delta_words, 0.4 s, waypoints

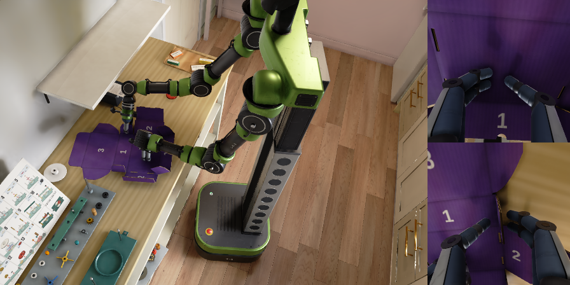R -308 1523 1181, -9 100 0, 5 1 100, 28, tips 0 -23 145, 12 22 146, -12 22 147. L -192 1556 1044, -2 100 0, 5 0 100, 21, tips 0 19 144, 12 -19 145, -12 -20 145. Base. Camera 2434, 7 80 59, 100 -9 0

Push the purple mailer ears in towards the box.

R left 9 up 1 tipaway 0t500501500i500500500m500500500 L right 3 down 9 near 1 tipaway 0 open 7t500504502i500497502m500498502 B500500500
